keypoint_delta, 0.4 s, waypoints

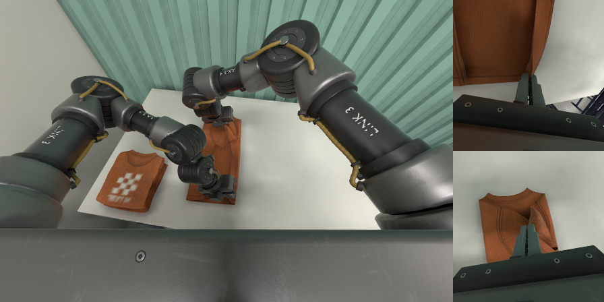R -11 533 483, 23 87 44, 97 -22 -8, 2. L 14 578 179, 44 90 -4, 89 -44 -8, 4. Base. Head 0 58. Camera 621, 0 85 53, 100 0 0

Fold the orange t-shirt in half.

R470532500500496506509493505 L486513501515491499508497500 B500500500
